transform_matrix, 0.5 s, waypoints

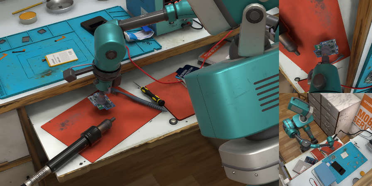R 482 158 36, 20 16 -97, 97 13 22, 0. Camera -422 440 772, 73 -32 -61, -44 -89 -7
matrix: -0.164 0.966 0.198 0.482 0.978 0.132 0.164 0.158 0.133 0.220 -0.966 0.036; gripper: 0.000

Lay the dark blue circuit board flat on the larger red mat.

matrix: -0.151 0.988 0.029 0.484 0.988 0.151 0.018 0.161 0.013 0.031 -0.999 0.007
